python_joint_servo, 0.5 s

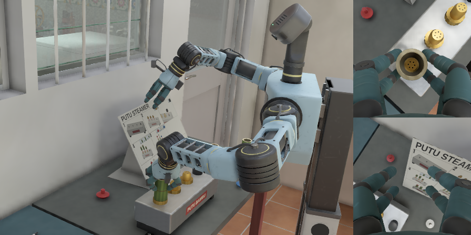R joints 97 38 -79 110 -109 85 -31, 534 -77 346, 55 12 -82, 22 -98 0, 47, tips 19 -31 131, 19 32 131, -19 31 131, -19 -31 131. L joints 79 86 -94 128 -81 47 -123, 406 211 171, 23 -53 -82, -92 -40 0, 28, tips 18 22 131, 19 -23 131, -19 -24 131, -19 23 131. Torso joints 738. Base. Camera 119 1395 826, 20 -92 -33, -97 -23 7
right.servo_j([1.691, 0.661, -1.380, 1.924, -1.911, 1.478, -0.534])
right.gripper.move(0.047)
right.move_thumb(0.019, -0.031, 0.131)
right.move_index(0.019, 0.032, 0.131)
right.move_middle(-0.019, 0.031, 0.131)
right.move_ring(-0.019, -0.031, 0.131)
left.servo_j([1.376, 1.503, -1.634, 2.231, -1.421, 0.827, -2.143])
left.gripper.move(0.028)
left.move_thumb(0.018, 0.022, 0.131)
left.move_index(0.019, -0.023, 0.131)
left.move_middle(-0.019, -0.024, 0.131)
left.move_ring(-0.019, 0.023, 0.131)
torso.move(0.738)
base.move(0.000, 0.000, 0.000)

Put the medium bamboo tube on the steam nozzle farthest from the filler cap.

right.servo_j([1.603, 0.895, -1.401, 2.132, -1.899, 1.568, -0.223])
right.gripper.move(0.061)
right.move_thumb(0.019, -0.039, 0.131)
right.move_index(0.019, 0.038, 0.131)
right.move_middle(-0.019, 0.039, 0.131)
right.move_ring(-0.019, -0.039, 0.131)
left.servo_j([1.397, 1.517, -1.611, 2.245, -1.403, 0.858, -2.124])
left.gripper.move(0.047)
left.move_thumb(0.018, 0.032, 0.131)
left.move_index(0.019, -0.033, 0.131)
left.move_middle(-0.019, -0.034, 0.131)
left.move_ring(-0.019, 0.033, 0.131)
base.move(0.000, 0.000, -0.001)
